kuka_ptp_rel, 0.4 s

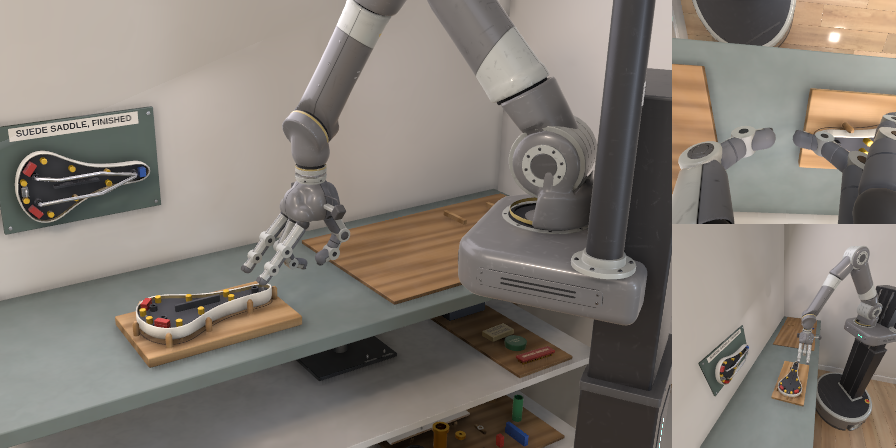R joints -1 30 -4 121 -4 33 -75, 516 -17 99, 1 1 -100, 50 86 1, 21, tips 0 -23 158, 30 123 158, 0 21 160, -30 125 157. Torso joints 862. Base. Camera -241 1350 803, 42 -83 -37, -89 -46 -1

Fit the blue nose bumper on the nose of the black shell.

PTP_REL {A1 9.45, A2 -3.90, A3 -3.51, A4 8.17, A5 4.36, A6 -4.63, A7 -5.12}
